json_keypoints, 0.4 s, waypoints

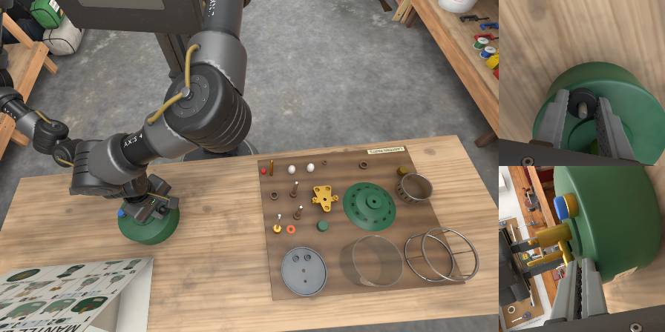R 474 -20 85, 35 89 -30, -11 -28 -95, 3. L 510 97 86, 1 1 -100, 94 -35 0, 28. Base. Camera 651 414 735, -43 -13 -89, -17 98 -6
{"right": {"points": [431.8, -126.2, 120.9, 475.1, -16.5, 96.1, 472.5, -22.9, 74.0]}, "left": {"points": [509.2, 95.4, 205.5, 532.3, 88.1, 85.6, 487.3, 105.0, 85.5]}, "base": [0.0, 0.0, 0.000]}

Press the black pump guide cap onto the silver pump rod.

{"right": {"points": [432.2, -126.1, 119.4, 475.5, -15.9, 95.5, 472.5, -23.6, 69.8]}, "left": {"points": [509.9, 95.5, 208.1, 537.6, 86.2, 88.0, 482.3, 106.9, 88.1]}, "base": [0.1, 0.0, 0.001]}
